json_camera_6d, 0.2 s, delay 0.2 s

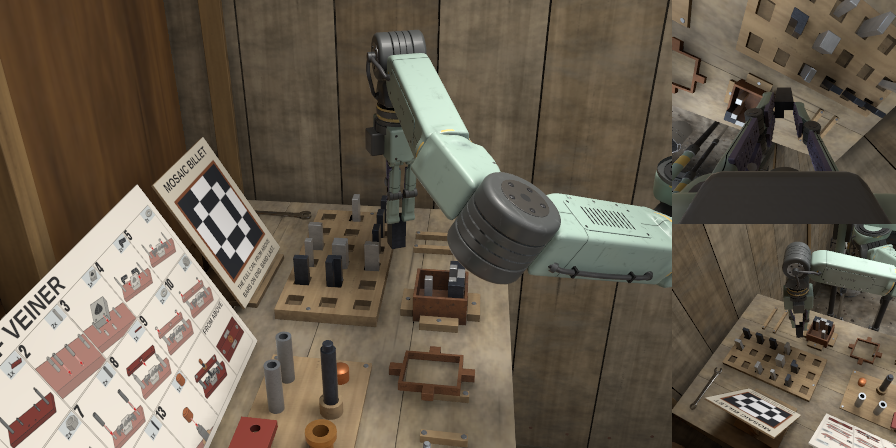R 98 -28 1124, 3 88 48, -27 -45 85, 24. Base. Camera 675, -4 -88 -48
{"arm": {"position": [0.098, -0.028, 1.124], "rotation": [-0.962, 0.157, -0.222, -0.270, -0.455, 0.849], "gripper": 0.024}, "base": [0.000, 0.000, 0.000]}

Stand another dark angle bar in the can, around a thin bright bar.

{"arm": {"position": [0.122, -0.003, 1.078], "rotation": [-0.999, 0.015, 0.049, 0.036, -0.479, 0.877], "gripper": 0.000}, "base": [0.000, 0.000, 0.000]}
